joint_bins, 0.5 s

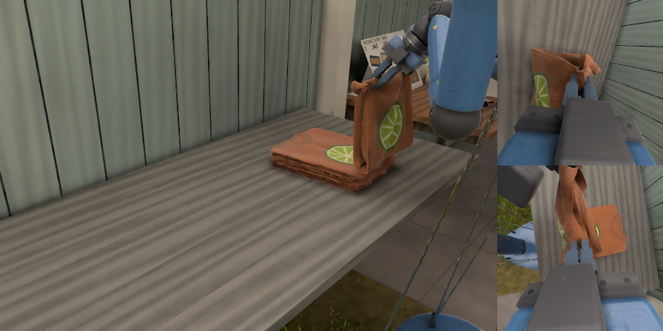R joints 10 -10 138 42 -113 -85, 374 -128 329, 22 58 -78, 96 2 29, 8. L joints -56 -4 131 -44 -115 130, 365 42 325, 56 29 -78, 81 2 59, 13. Torso joints 836. Base. Camera -235 1160 652, 62 -66 -42, -72 -69 0

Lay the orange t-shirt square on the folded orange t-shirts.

126 128 128 127 129 130 15 129 127 129 129 129 128 22 128 128 128 128
